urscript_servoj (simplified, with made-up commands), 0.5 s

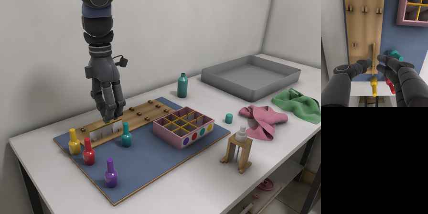R joints 113 -8 -121 81 -60 31 -22, 753 232 92, -6 -2 -100, -93 -36 6, 11, tips 0 -18 177, 15 16 178, -15 16 178. Torso joints 575. Camera 65 333 486, 82 -32 -48, -35 -93 3
servoj([1.9739, -0.1353, -2.1166, 1.4150, -1.0489, 0.5406, -0.3800])
rq_move(236)
set_thumb([0.000, -0.018, 0.177])
set_index([0.015, 0.016, 0.178])
set_middle([-0.015, 0.016, 0.178])
set_torso([0.575])

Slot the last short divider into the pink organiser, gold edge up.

servoj([1.9597, -0.1356, -2.1214, 1.4202, -1.0398, 0.5164, -0.3787])
set_thumb([0.000, -0.017, 0.176])
set_index([0.015, 0.015, 0.177])
